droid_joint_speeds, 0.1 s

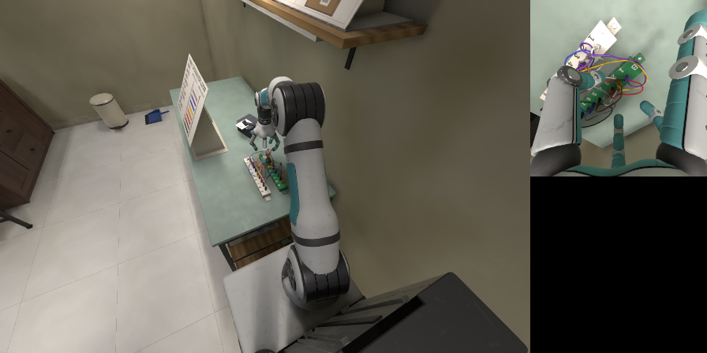R joints 14 40 82 0 58 83, 666 -152 121, 0 0 -100, -13 -99 0, 74, tips 0 -45 147, 111 -36 131, 27 37 146, -26 36 147, -112 -37 130. Torso joints 640. Base. Head -25 51. Camera 12 153 780, 57 -27 -78, -42 -91 0

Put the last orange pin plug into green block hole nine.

[-0.07, -0.14, -0.02, 0.00, 0.18, -0.13, 0.53, 0.000, 0.000, 0.000, 0.000, 0.000, 0.000, 0.000, 0.000, 0.000, 0.000, 0.000, 0.000, 0.000, 0.000, 0.000, 0.000, 0.000, 0.000, 0.00, 0.00, 0.00]
